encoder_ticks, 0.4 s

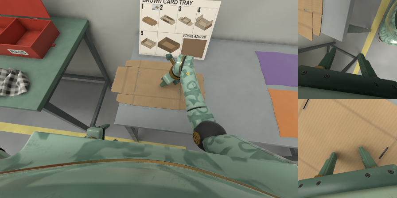R joints 31 -13 -10 67 156 93 120, 537 -42 801, 23 25 -94, 72 -70 -1, 60. L joints -32 40 -36 142 3 -85 -9, 206 205 840, 51 0 -86, -86 -1 -51, 60. Torso joints 384. Base. Head 7 63. Camera 113 8 1400, 45 5 -89, 12 -99 0
2398,1899,1939,2806,3818,3108,3409,60,1684,2501,1639,3663,2081,1083,1941,60,384,0,0,2048,2126,2765

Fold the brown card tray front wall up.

2400,1895,1947,2789,3821,3091,3410,60,1685,2500,1639,3662,2083,1082,1941,60,384,0,0,2048,2126,2765
